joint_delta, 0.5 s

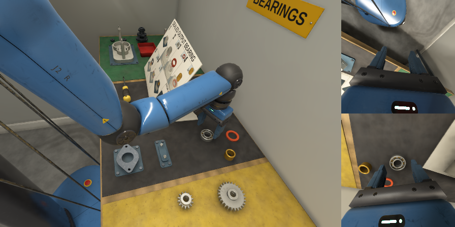R joints 9 15 87 0 -102 -9, 524 -288 54, -1 0 -100, 0 100 0, 68. L joints 0 -38 142 0 -105 0, 206 216 99, 0 0 -100, 0 100 0, 60. Torso joints 804. Base. Camera 119 -483 537, 50 49 -71, 76 -64 9

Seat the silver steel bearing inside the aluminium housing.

R501505474500524499500 L499501500500499501500 B500500500
